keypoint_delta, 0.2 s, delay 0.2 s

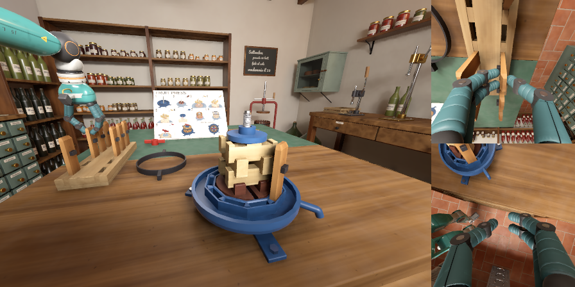R 334 38 122, -23 92 33, 86 3 51, 17, tips 0 -18 146, 12 17 147, -12 17 147. L -424 111 520, -8 98 19, -97 -4 -24, 10, tips 0 14 146, 12 -14 146, -12 -13 147. Base. Head 24 17. Camera 242, 0 30 96, 100 0 0

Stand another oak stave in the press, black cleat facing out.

R500500500496500498503501502t500501500i500500500m500500500 L500495500510500502490500497t500496498i500505500m500504498 B500500500 E499500
